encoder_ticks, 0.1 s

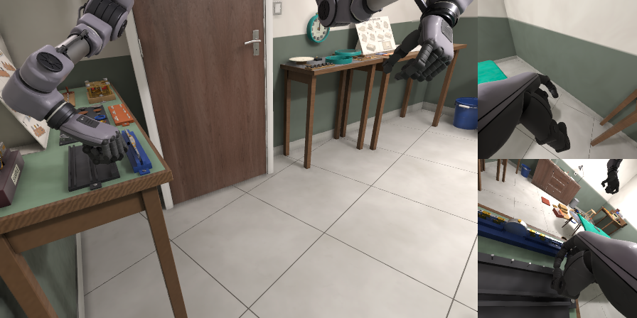R joints 14 38 58 76 -86 -103, 389 -487 884, -1 3 -100, 20 98 3, 0, tips 16 38 108, 21 51 109, 5 43 73, -11 40 65, -27 38 58. L joints 33 0 75 42 -83 -2, 607 107 1056, -28 -57 -77, -93 35 7, 32, tips 15 -14 109, 24 -79 111, 5 -43 74, -11 -40 66, -27 -38 59. Torso joints 632. Base. Camera 1064 -370 1197, -85 26 -47, 32 94 -6
2204,2484,2707,2913,1066,873,0,16,38,108,21,51,109,5,43,73,-11,40,65,-27,38,58,2420,2043,2899,2526,1106,2028,32,15,-14,109,24,-79,111,5,-43,74,-11,-40,66,-27,-38,59,632,0,0,2048

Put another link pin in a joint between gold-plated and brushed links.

2204,2484,2709,2914,1066,874,0,16,40,108,22,50,110,5,43,71,-11,40,64,-27,38,58,2420,2043,2898,2527,1106,2028,32,15,-14,109,23,-79,110,5,-43,74,-11,-40,66,-27,-38,59,632,0,0,2048
